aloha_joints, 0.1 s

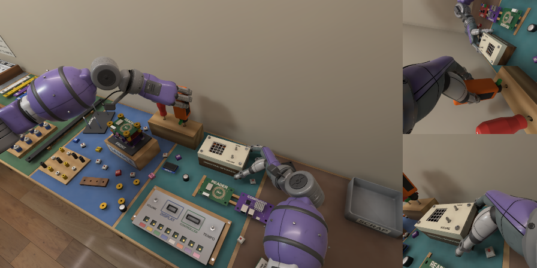R joints 49 13 -7 67 69 -58 -1, 592 -84 37, -8 80 -59, 100 10 0, 95, tips 15 -8 124, 24 102 126, 6 102 125, -10 40 66. L joints 77 46 -52 94 77 -47 -72, 624 149 188, 70 1 -72, -1 100 0, 36, tips 19 -27 127, 23 -78 129, 2 -77 130, -16 -76 126. Torso joints 455. Base. Camera 182 -198 630, 58 36 -74, 45 -89 -7
[1.340, 0.809, -0.904, 1.639, 1.346, -0.818, -1.249, 0.38, 0.019, -0.027, 0.127, 0.023, -0.078, 0.129, 0.002, -0.077, 0.130, -0.016, -0.076, 0.126, 0.853, 0.227, -0.125, 1.175, 1.210, -1.005, -0.015, 0.98, 0.015, -0.008, 0.124, 0.024, 0.102, 0.126, 0.006, 0.102, 0.125, -0.010, 0.040, 0.066, 0.455, 0.000, 0.000, 0.000]

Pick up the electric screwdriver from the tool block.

[1.338, 0.806, -0.905, 1.635, 1.349, -0.815, -1.251, 0.22, 0.018, -0.065, 0.115, 0.022, -0.064, 0.129, 0.003, -0.061, 0.127, -0.014, -0.058, 0.122, 0.855, 0.227, -0.125, 1.172, 1.211, -1.005, -0.017, 0.98, 0.015, -0.008, 0.124, 0.024, 0.101, 0.125, 0.006, 0.102, 0.125, -0.010, 0.040, 0.067, 0.455, 0.000, 0.000, 0.000]
